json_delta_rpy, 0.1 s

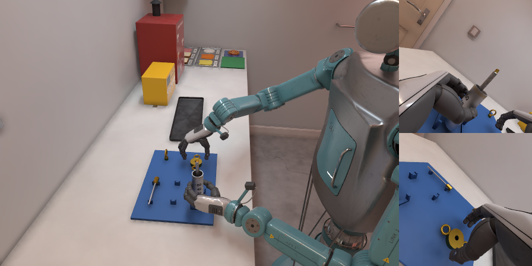R 556 -162 51, -2 -1 -100, 100 -3 -2, 67, tips 15 6 125, 21 88 126, 4 88 126. L 536 38 92, 38 -92 -12, -93 -38 0, 29, tips 16 -23 124, 21 -67 125, 5 -68 125. Base. Camera 501 717 728, 4 -84 -54, -100 -5 1

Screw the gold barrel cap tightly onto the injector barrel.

{"right": {"grip": 0.68, "thumb": {"thumb_x": -0.1, "thumb_y": 2.2, "thumb_z": 0.0}, "middle": {"middle_x": 0.0, "middle_y": -3.5, "middle_z": -0.1}}, "left": {"grip": 0.15}}
